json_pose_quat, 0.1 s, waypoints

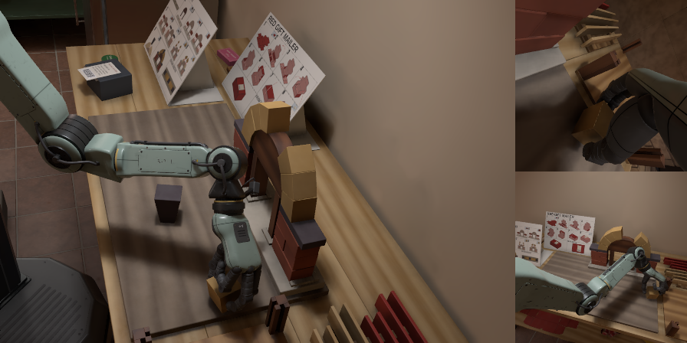R 703 16 63, -18 -30 -94, 86 -51 -1, 65, tips 20 14 149, 30 98 150, 8 98 150, -13 48 79. Base. Camera 941 -586 926, -25 73 -64, 90 41 12
{"arm": {"position": [0.703, 0.016, 0.063], "rotation": [0.085, 0.854, 0.490, -0.156], "gripper": 0.065, "thumb": [0.020, 0.014, 0.149], "index": [0.030, 0.098, 0.150], "middle": [0.008, 0.098, 0.150], "ring": [-0.013, 0.048, 0.079]}, "base": [0.000, 0.000, 0.000]}

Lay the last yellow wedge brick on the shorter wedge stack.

{"arm": {"position": [0.703, 0.016, 0.060], "rotation": [0.086, 0.854, 0.490, -0.154], "gripper": 0.049, "thumb": [0.020, 0.021, 0.149], "index": [0.030, 0.089, 0.150], "middle": [0.008, 0.088, 0.150], "ring": [-0.013, 0.048, 0.080]}}
